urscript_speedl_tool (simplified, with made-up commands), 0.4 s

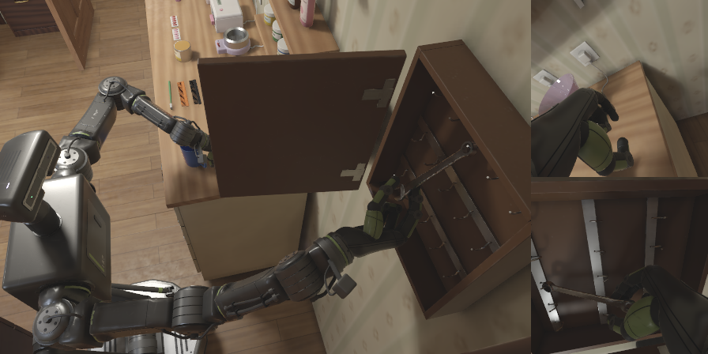R 228 561 359, 38 -51 77, 89 44 -14, 20, tips 16 29 124, 24 65 125, 7 64 125, -10 41 65, -21 40 58. L -139 1143 836, 5 100 -2, -89 4 -45, 16, tips 17 -25 107, 17 -69 108, 6 -43 74, -10 -40 66, -21 -39 60. Camera 1297, 0 83 56, 100 0 0

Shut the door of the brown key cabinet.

right: speedl(in_tool([0.012, 0.002, -0.020, 0.00, 0.00, 0.00]), a=5)
right: rq_move(201)
right: set_thumb([0.000, 0.000, 0.000])
right: set_index([0.000, 0.000, 0.000])
right: set_middle([0.000, 0.000, 0.000])
right: set_ring([0.000, -0.003, 0.001])
right: set_little([-0.002, 0.000, 0.003])
left: speedl(in_tool([0.000, 0.000, 0.000, 0.00, 0.00, 0.00]), a=5)
left: rq_move(212)
left: set_thumb([0.000, 0.000, 0.000])
left: set_index([0.000, 0.000, 0.000])
left: set_middle([0.000, 0.000, 0.000])
left: set_ring([0.000, 0.000, 0.000])
left: set_little([0.000, 0.000, 0.000])
